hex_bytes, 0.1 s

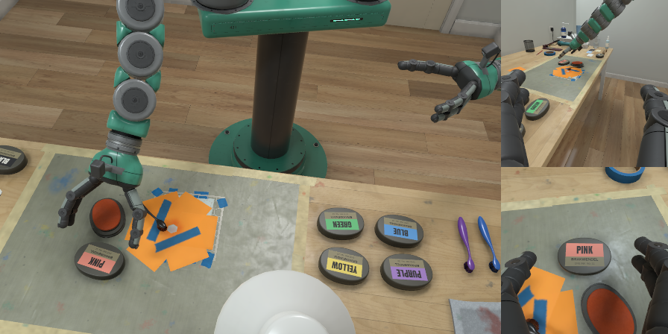R -239 669 397, -25 67 -70, -96 -8 27, 113, tips 0 -66 145, 12 64 147, -12 64 147. L 367 533 657, -97 7 -22, -22 1 98, 126, tips 0 75 145, 12 -74 147, -12 -74 147. Camera 747, 4 77 64, 100 -5 0

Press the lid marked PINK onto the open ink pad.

7E07F689B8008008002D180083380D8007DA80D8007DA80D800800800800800800000800800800800800800800800800
